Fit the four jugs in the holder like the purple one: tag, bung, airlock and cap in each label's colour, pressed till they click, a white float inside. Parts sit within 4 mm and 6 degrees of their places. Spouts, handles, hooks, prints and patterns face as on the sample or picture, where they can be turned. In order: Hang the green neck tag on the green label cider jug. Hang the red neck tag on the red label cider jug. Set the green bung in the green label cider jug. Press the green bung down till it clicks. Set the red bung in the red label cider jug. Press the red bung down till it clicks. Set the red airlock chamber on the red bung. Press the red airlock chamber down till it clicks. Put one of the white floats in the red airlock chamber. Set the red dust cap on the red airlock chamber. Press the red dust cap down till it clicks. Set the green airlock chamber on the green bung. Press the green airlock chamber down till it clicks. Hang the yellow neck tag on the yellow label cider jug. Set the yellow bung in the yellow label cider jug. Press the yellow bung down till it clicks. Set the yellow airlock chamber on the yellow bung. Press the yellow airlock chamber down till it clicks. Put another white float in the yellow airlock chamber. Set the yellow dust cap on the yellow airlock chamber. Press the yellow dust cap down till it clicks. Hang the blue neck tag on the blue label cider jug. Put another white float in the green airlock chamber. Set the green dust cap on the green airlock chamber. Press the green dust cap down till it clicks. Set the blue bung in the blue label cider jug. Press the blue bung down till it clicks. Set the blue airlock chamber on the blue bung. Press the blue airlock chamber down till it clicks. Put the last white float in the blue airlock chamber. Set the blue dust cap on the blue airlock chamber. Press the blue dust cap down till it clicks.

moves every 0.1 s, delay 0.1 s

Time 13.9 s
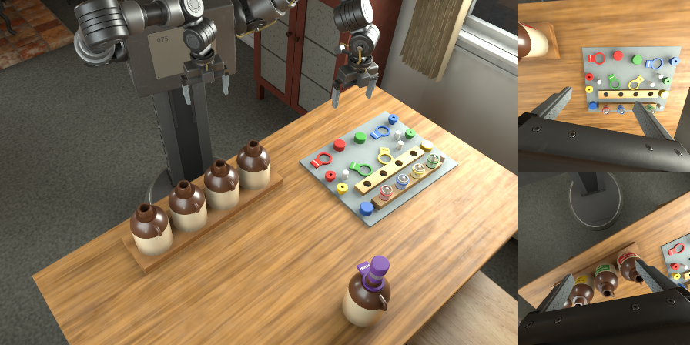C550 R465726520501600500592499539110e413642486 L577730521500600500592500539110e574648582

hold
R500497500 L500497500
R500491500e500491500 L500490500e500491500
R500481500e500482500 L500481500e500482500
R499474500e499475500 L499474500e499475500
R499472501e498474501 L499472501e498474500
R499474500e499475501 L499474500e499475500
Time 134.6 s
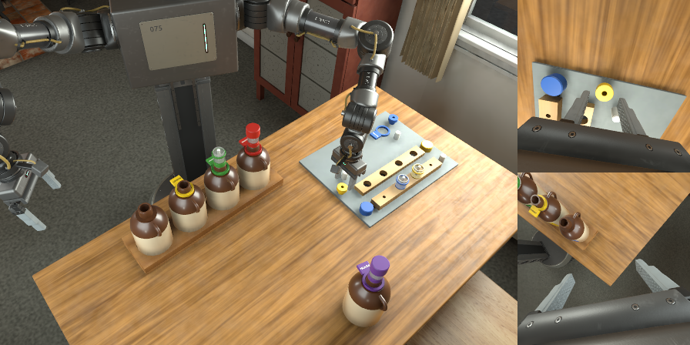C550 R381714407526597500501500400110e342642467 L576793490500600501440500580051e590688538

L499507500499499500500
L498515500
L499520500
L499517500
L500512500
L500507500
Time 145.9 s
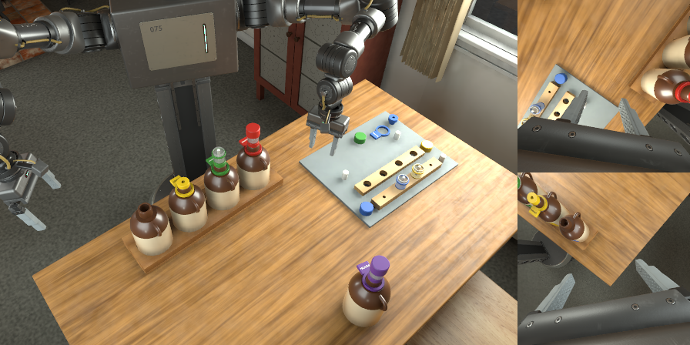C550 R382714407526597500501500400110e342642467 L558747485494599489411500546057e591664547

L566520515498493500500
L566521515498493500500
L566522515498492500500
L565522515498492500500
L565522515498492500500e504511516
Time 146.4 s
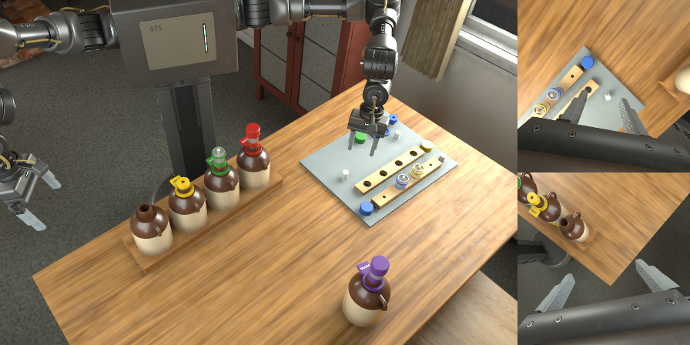C550 R382714407526597500501500400110e342642467 L590757492494599485406500535057e597674562

L566523515498492500500e503511511
L565524513498492500500e502515504
L564526514498493500500
L562527513498493500500
L560527512498493500500
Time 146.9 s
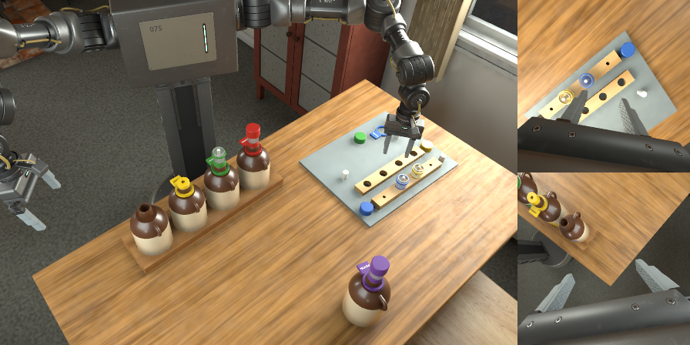C550 R381714407526597500501500400110e343642467 L621769500495598482403500523057e597681563

L551526510498494500500
L540524507498495499500
L526520504
L514515501
L505508499
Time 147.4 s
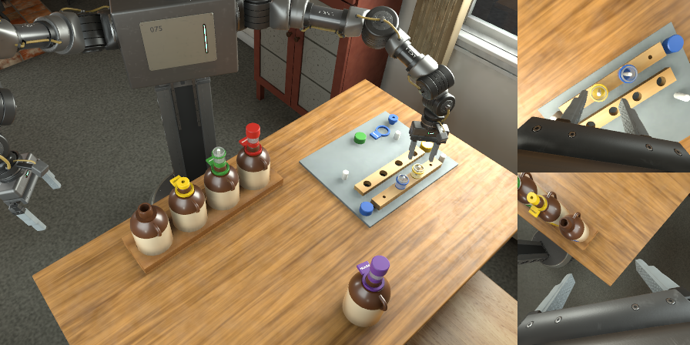C550 R382714407526597500501500400110e343642467 L641780504497598479401500515057e595689553

L501503499500499500500
hold
hold
hold
L500500500
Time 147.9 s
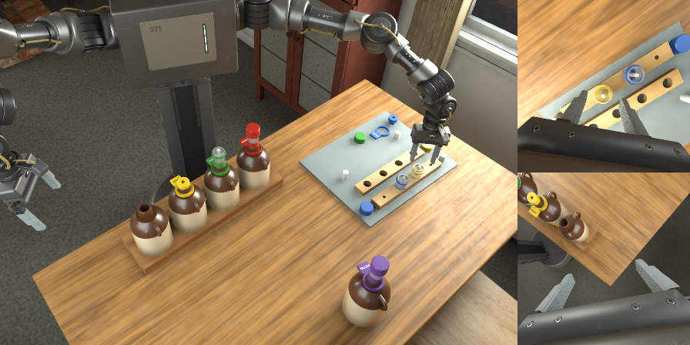C550 R382714407526597500501500400110e343642467 L642782504497598479401500514057e595690552

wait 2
L499503500
L499508500
L499516500
L500522500
L500523500
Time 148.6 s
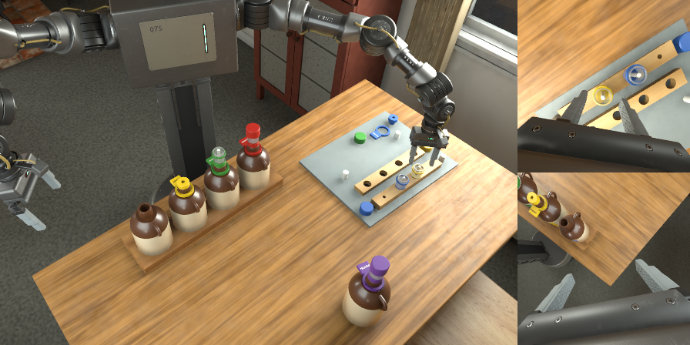C550 R381714407526597500501500400110e343642467 L642787504497598480401500514057e594693551

L500521500
L500515500
L500509501
L500504500
hold
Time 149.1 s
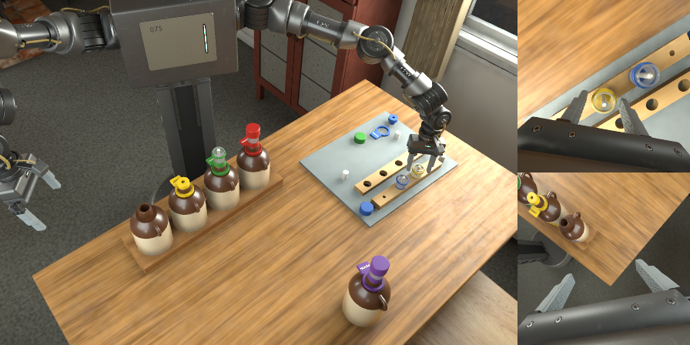C550 R382714407526597500501500400110e343642467 L642794504497598479401500514057e593698549

hold
hold
L500500500500501500479
hold
hold
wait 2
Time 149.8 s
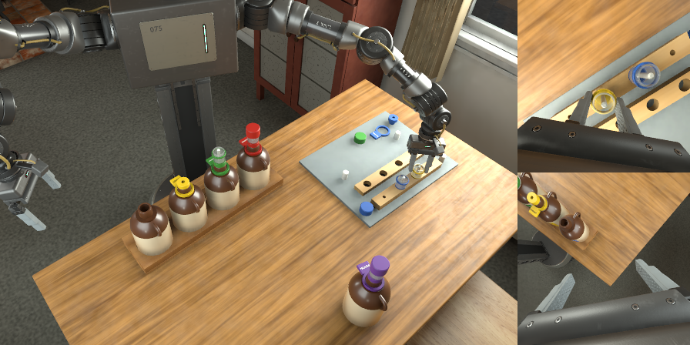C550 R381714407526597500501500400110e343642467 L642794504497598479401500515041e593699549

hold
L500495501500500500494
L500487501
L496478499
L489471497
L474467494
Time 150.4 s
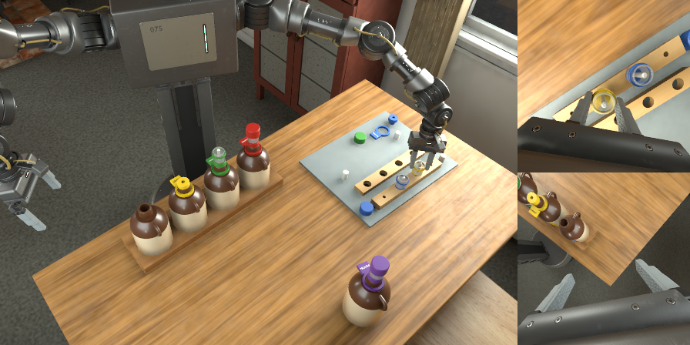C550 R382714407526597500501500400110e343642467 L641787504497598479401500515041e595693553

L457466490
L444467487
L436468485
L434470485
L433473485e501487509
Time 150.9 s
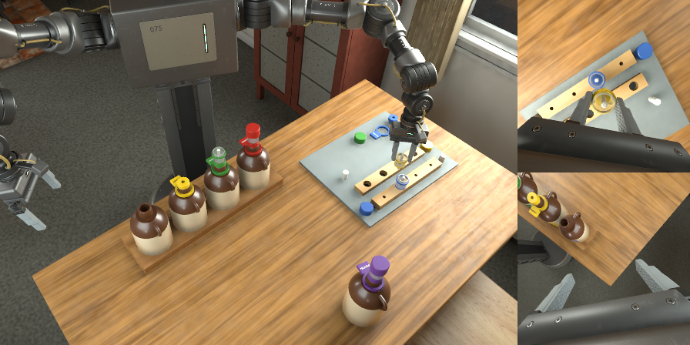C550 R381714407526597500501500400110e343642467 L615772498498598479401501515041e598683567

L433474485
L432475484
L432476484
L431477484
L431477484e493484470
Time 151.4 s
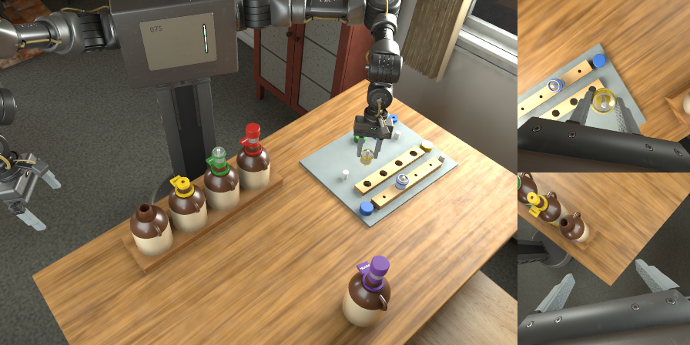C550 R382714407526597500501500400110e343642467 L584760491498598479401501515041e597678563

L432477483
L431478484
L431479484
L431480484
L432480484e472472449
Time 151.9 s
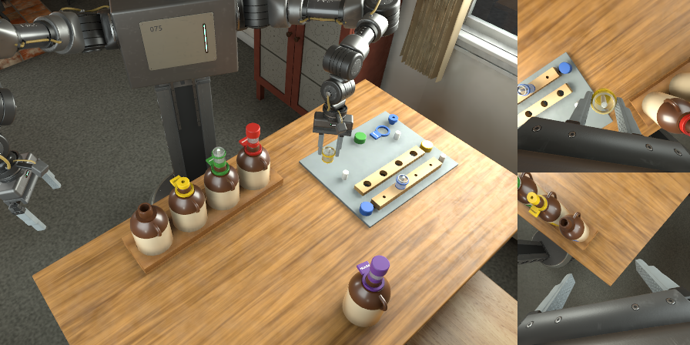C550 R381714407526597500501500400110e343642467 L551749483497598479401501515041e590669543

L431480484e464465447
L430480484e459466447
L430482485e456474449
L430483485e451478451
L432484484
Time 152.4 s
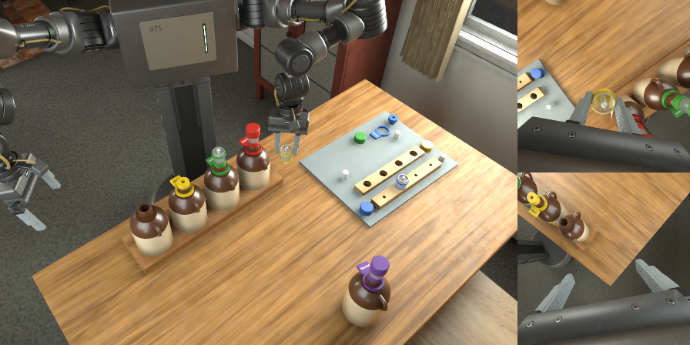C550 R381714407526597500501500400110e343642467 L518740475497598479401500515041e571655518

L431484484
L431485484e440481463
L430487484e434474469
L430488484e433477474
L429490484e432486476
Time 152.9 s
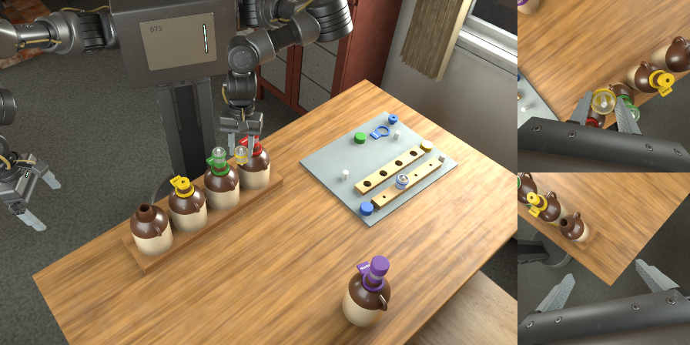C550 R381714407526597500501500400110e343642467 L485734467497598480401500515041e541645500

L430495484e434496479
L431499484
L438506486
L449513488
L466517492
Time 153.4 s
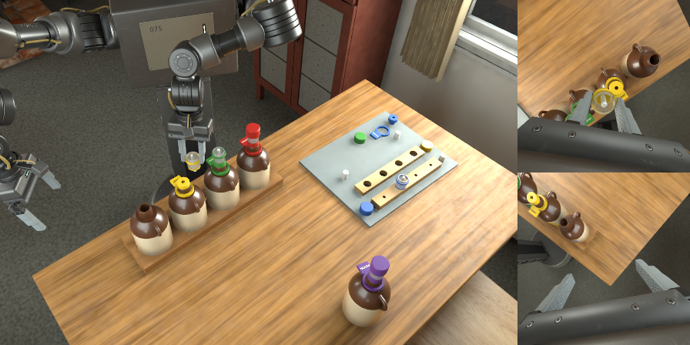C550 R381714407526597500501500400110e343642467 L454735460497598480401500515041e511646492

L482518496
L494513498
L500507500
hold
hold
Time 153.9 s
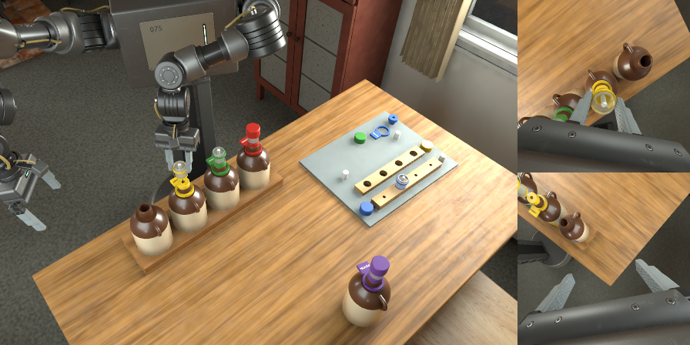C550 R382714407526597500501500400110e343642467 L449740458497598479401500515041e506650490

hold
hold
L501501500
L500503500
L500505500
L500506500
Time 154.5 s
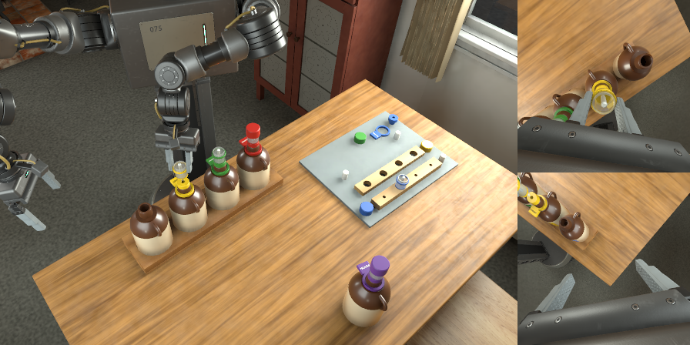C550 R381714407526597500501500400110e343642467 L449741458497598479401500515041e506651489

L500506500
L500506501
L500506501
L500507501
L500507500
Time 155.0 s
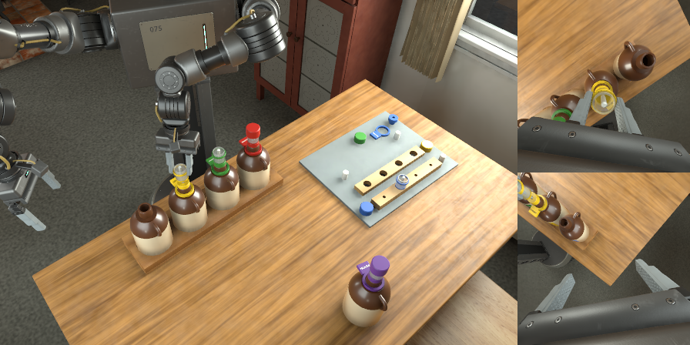C550 R381714407526597500501500400110e343642467 L449744459497598479401500515041e506653489

L500506500
L500506500
L500506500
L500506500
L500504500
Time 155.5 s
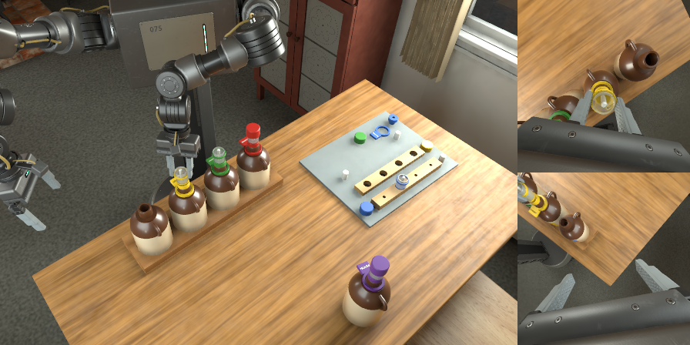C550 R381714407526597500501500400110e343642467 L449747458497598479401500515041e505655488

hold
hold
L500500500499500500511
hold
hold
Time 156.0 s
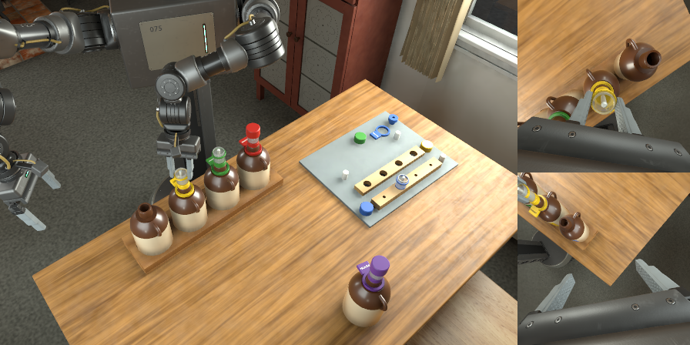C550 R381714407526597500501500400110e343642467 L449748458497598479401500515042e505656488

hold
hold
L501494500
L501485501
L500481498
L499485494
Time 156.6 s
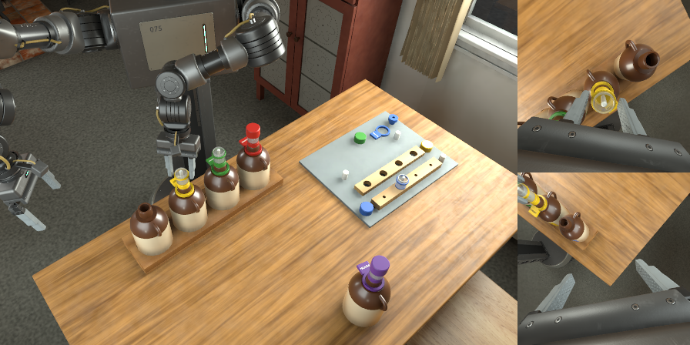C550 R381714406526597500501500400110e343642467 L449744458497598479401500515052e506653489

L499492493
hold
L500499499
L501500500500500500474
hold
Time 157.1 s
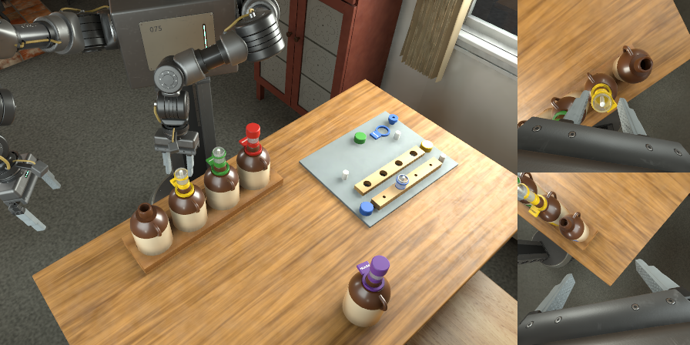C550 R381714406526597500501500400110e343642467 L449741456497598479401500515052e505652489

hold
hold
hold
L500501500
L500504500
L500508500
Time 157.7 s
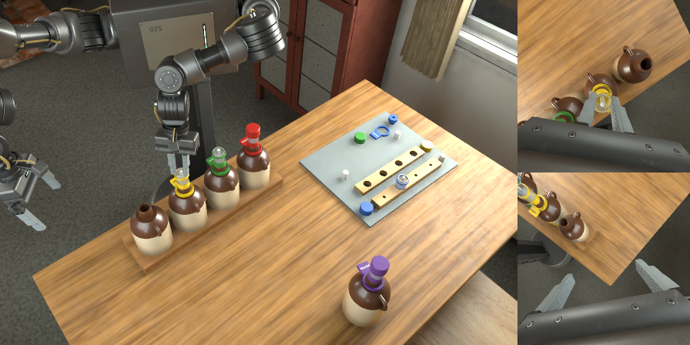C550 R381714407526597500501500400110e343642467 L449742456497598479401500515026e505652489

L500512501
L500514501
L500517500
L500518500501500500500
L500520500
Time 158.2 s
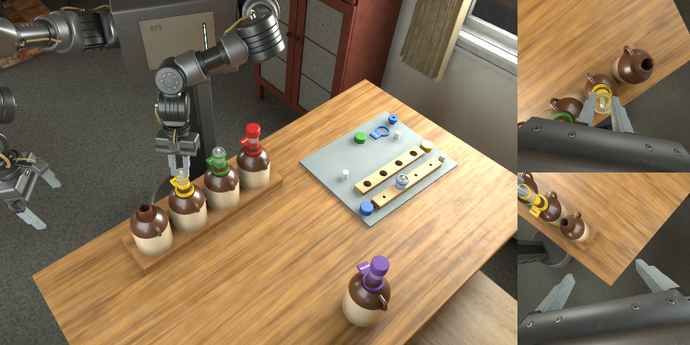C550 R382714407526597500501500400110e342642467 L449743456497597477401500515026e505653488

hold
hold
L500509500
L500499500e498495502
L501492500
L505486500500499500500
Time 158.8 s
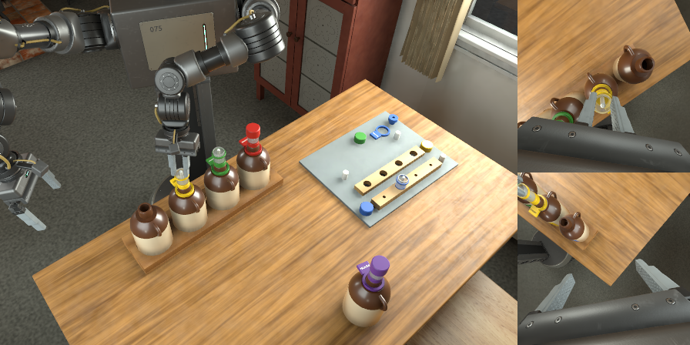C550 R381715406526597500501500400110e343642467 L449742456497598479401500515026e505652489

L520485501500497500500
L538489500499495500504
L557497499499492500500
L568503499499490500500
L573507500499489500500e560501513
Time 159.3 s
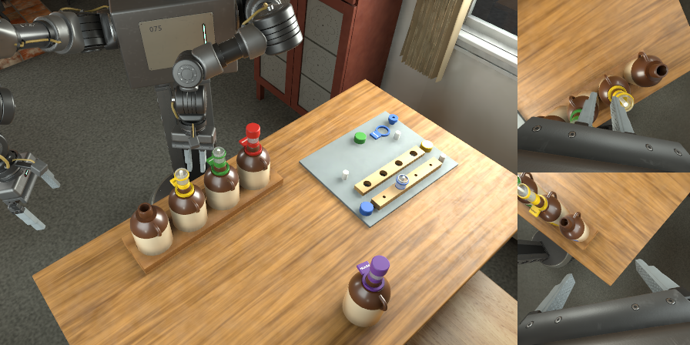C550 R381714407526597500501500400110e343642467 L468738456499597477400500505026e522649492

L573507502498490500500e560502517
L572508504498490500500e559504520
L573509506498489500500e558508523
L573511506498489500500e555509526
L572511506498489500500
